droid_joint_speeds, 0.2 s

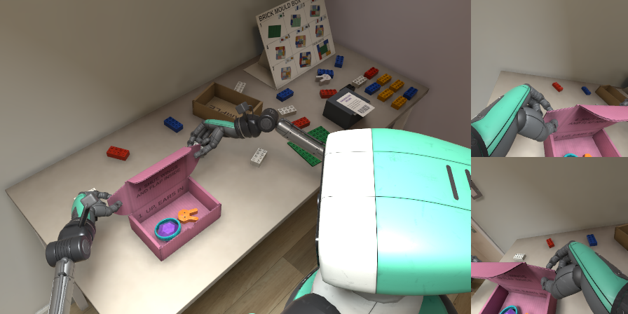R joints 37 38 -22 96 69 -50 42, 606 -132 153, 7 82 -58, 100 -8 0, 7, tips 15 32 124, 16 64 125, 6 43 73, -10 40 66, -21 39 59. L joints 62 56 -63 96 84 -27 53, 608 125 149, 8 -82 -57, -99 -10 0, 4, tips 16 -34 123, 16 -61 124, 6 -43 73, -10 -40 65, -21 -39 59. Torso joints 243. Base. Camera 8 351 945, 46 -51 -73, -70 -71 5

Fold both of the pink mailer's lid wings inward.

[0.00, 0.00, 0.00, 0.00, 0.00, 0.00, 0.00, 0.92, 0.002, -0.008, 0.005, -0.005, 0.010, 0.005, 0.000, 0.000, 0.000, 0.000, 0.000, 0.000, 0.000, 0.000, 0.000, 0.00, 0.00, 0.00, 0.01, -0.01, 0.00, 0.01, 0.95, 0.000, -0.003, 0.000, -0.001, 0.005, 0.001, 0.000, -0.002, 0.001, 0.000, 0.000, 0.000, 0.000, 0.000, 0.000, 0.000, 0.000, 0.000, 0.00]
